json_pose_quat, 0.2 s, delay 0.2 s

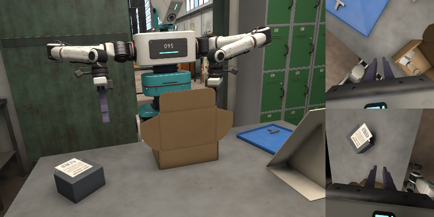R 399 -345 182, 27 0 -96, -96 2 -27, 22. L 371 152 142, 0 -1 -100, 81 -58 1, 20. Base. Camera 1277 -293 460, -94 20 -28, 23 97 -6
{"right": {"position": [0.399, -0.345, 0.182], "rotation": [0.098, -0.695, 0.706, -0.093], "gripper": 0.022}, "left": {"position": [0.371, 0.152, 0.142], "rotation": [0.005, 0.890, 0.456, -0.002], "gripper": 0.020}, "base": [0.000, 0.000, 0.000]}

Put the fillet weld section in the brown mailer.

{"right": {"rotation": [0.097, -0.695, 0.706, -0.094]}, "left": {"position": [0.371, 0.249, 0.127], "rotation": [0.000, 0.939, 0.343, -0.003]}}
